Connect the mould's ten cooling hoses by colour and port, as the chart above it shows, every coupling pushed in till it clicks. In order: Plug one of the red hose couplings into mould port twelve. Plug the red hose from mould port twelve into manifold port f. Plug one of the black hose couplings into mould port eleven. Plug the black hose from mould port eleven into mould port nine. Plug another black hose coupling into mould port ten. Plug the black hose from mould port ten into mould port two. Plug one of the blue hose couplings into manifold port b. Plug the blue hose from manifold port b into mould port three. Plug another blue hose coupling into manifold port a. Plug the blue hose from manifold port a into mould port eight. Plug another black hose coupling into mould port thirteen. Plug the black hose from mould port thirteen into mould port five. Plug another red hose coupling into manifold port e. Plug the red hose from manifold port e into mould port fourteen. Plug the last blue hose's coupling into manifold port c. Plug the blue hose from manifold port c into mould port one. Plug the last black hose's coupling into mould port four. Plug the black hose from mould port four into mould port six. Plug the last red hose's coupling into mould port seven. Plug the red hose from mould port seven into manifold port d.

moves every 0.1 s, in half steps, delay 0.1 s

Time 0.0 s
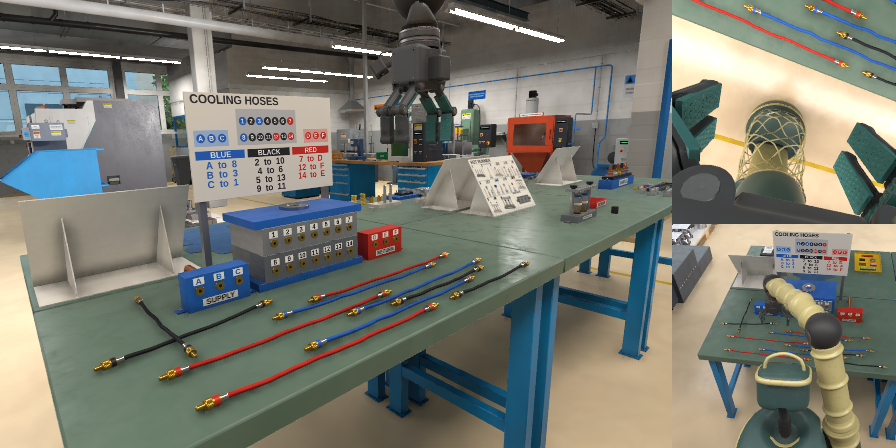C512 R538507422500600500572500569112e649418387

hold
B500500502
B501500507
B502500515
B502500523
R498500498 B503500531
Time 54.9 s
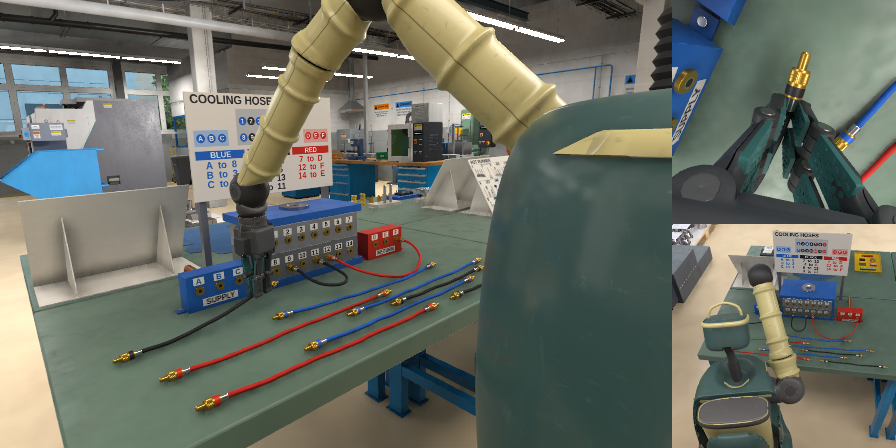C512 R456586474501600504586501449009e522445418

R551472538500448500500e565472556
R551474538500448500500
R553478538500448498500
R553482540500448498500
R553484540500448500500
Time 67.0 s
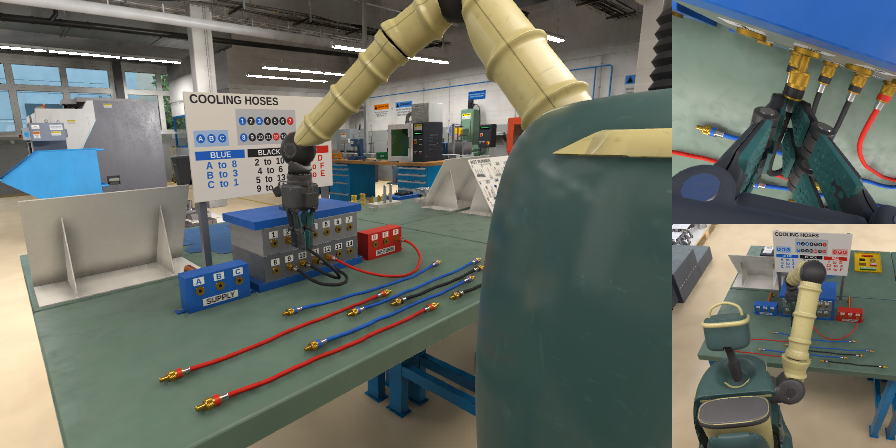C512 R478567501499600502576500565009e565438457

R488500514
R488500514
R486500516
R484500518
R488500516
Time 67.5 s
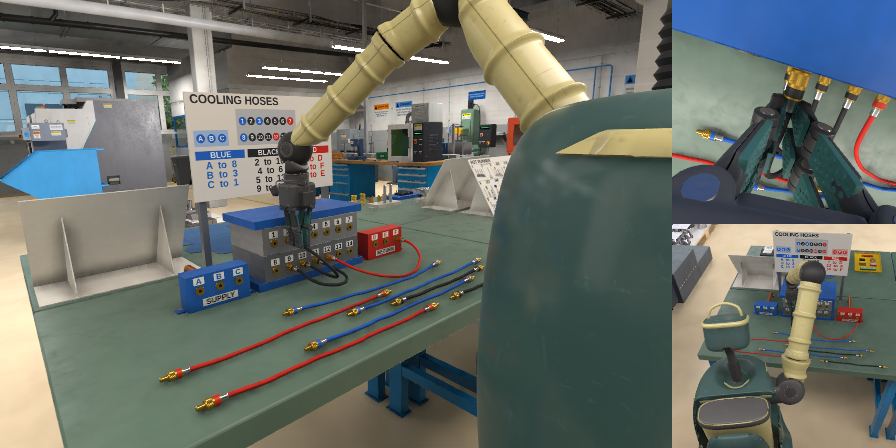C512 R477567503500600501576500565009e564439458

R489500511
R495500507
R500500500
R500500498
hold
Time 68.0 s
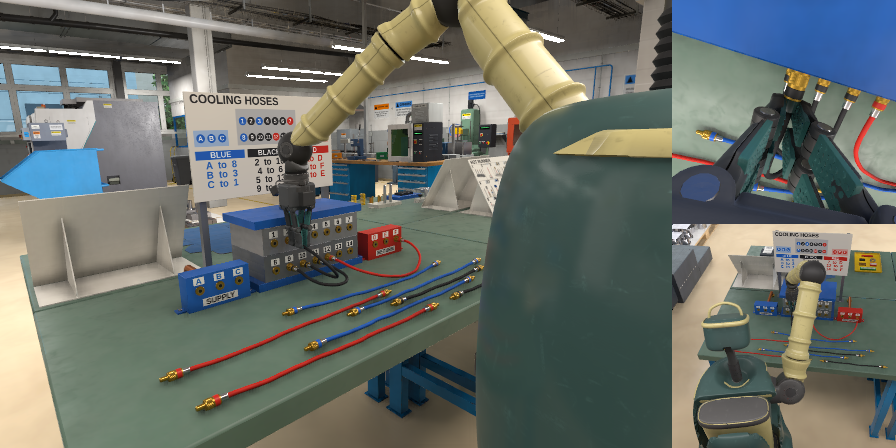C512 R477567503499600501576500565009e564439458

hold
R500498500500498500514
R500498500500498500512
hold
R500500498
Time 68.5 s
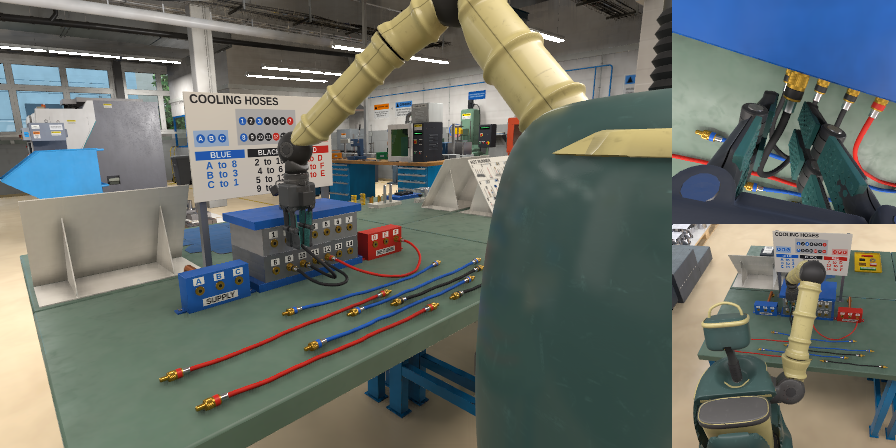C512 R477567503499600501576500565021e564439458

R501490494
R504470487
R509460477500492502500
R511464462500474502500
R510480454500458500540e541490505
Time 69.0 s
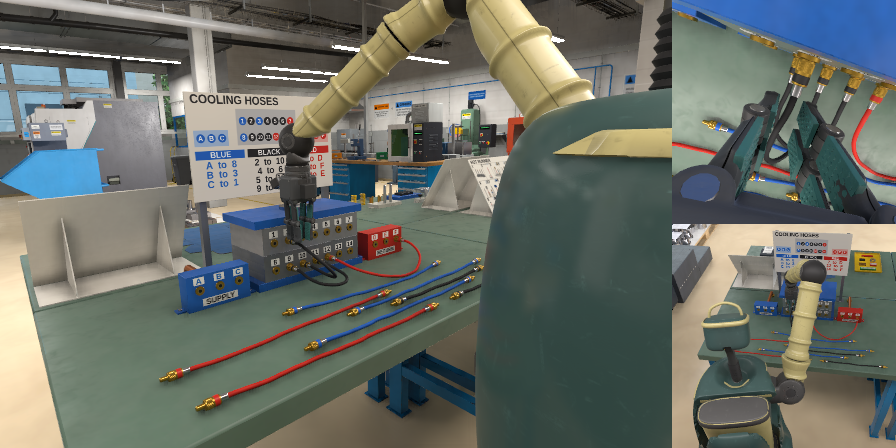C512 R478561499498600502573500569022e568436456

R508496453500452500540e536498514
R506504451500450500540e532502516
R507504447500448500526
R507504447500448500500
R508506449500448500500
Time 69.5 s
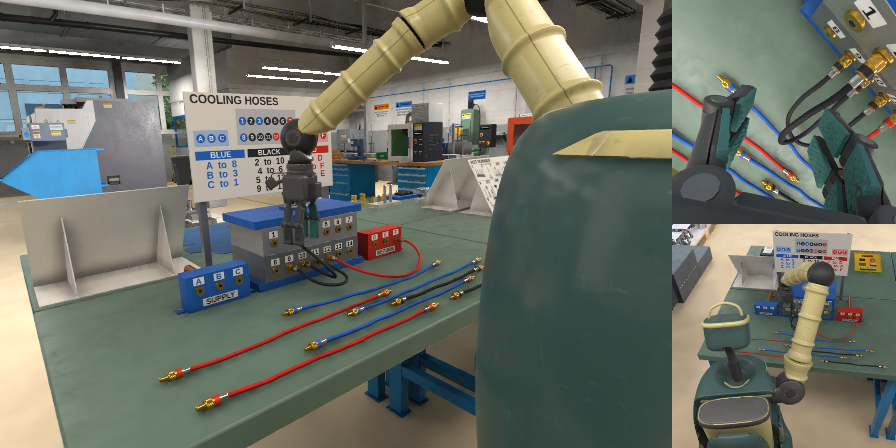C512 R480560486497600501535500594064e577435458

R506508449500450500500
R508510449498450500500
R506516451498450500500e520516528
R507524457500448500500e512520533
R506534467500448500500
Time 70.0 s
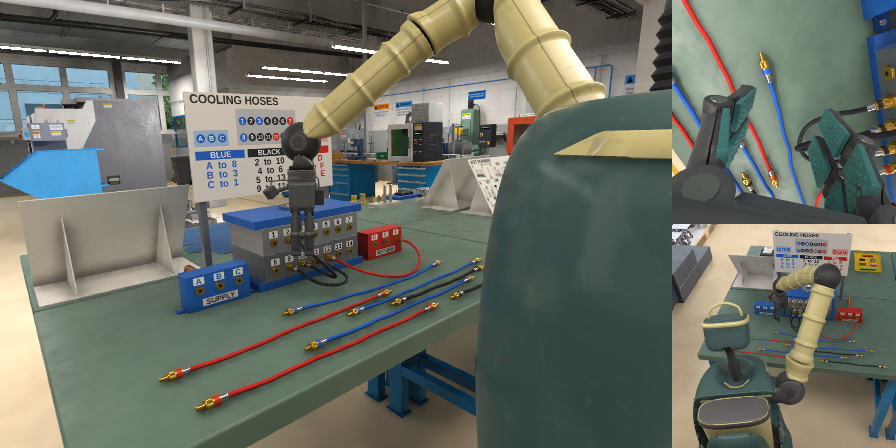C512 R482563473497600500488500599064e582437463

R503544477498450500500
R501548488498452500500
R500546496500456502500
R500532498500468502500
R500514498
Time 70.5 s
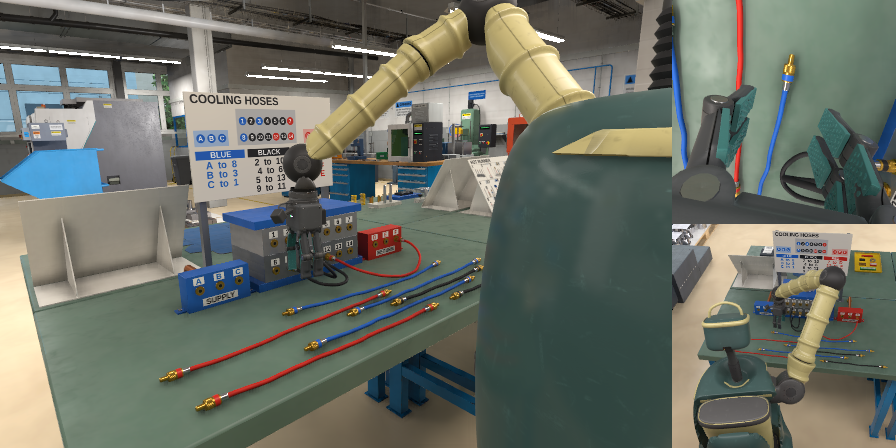C512 R483575469497600498446500584064e581444472

hold
R500500498500500500500
hold
R502508500500500500462
R502522502
R500538502500498500500e485518512
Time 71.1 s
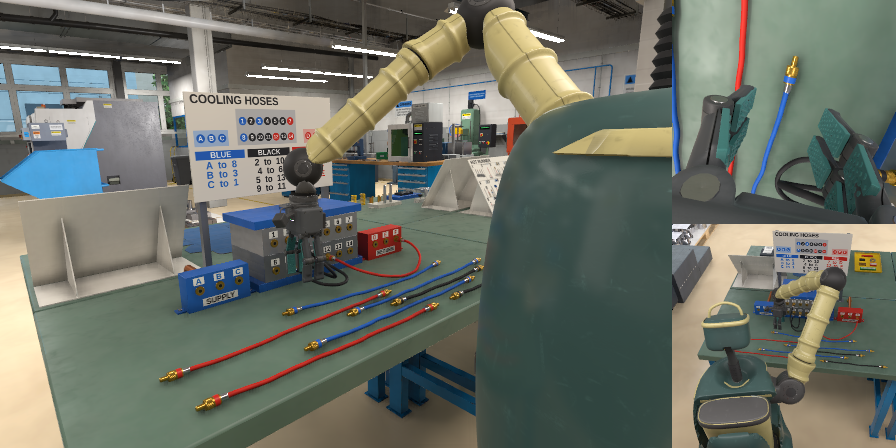C512 R483576469497600498443500582064e581446474

R500548502
R500552502500496500500
R500552500
R500548500500498500500
R500540500
